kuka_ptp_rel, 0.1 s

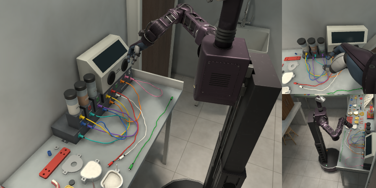R joints 100 66 -93 141 61 -78 132, 433 -147 434, 20 54 -82, 77 -61 -22, 10, tips 13 23 104, 13 55 105, 6 36 62, -8 34 55, -18 33 50. Torso joints 902. Base. Camera 170 809 1012, 17 -77 -62, -98 -22 0

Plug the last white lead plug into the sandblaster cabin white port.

PTP_REL {A1 0.02, A2 0.00, A3 0.01, A4 0.05, A5 0.00, A6 -0.03, A7 0.04}
GRIP(10.1)
SET_base({forward 0.9, left -1.9, turn_left 2.27})
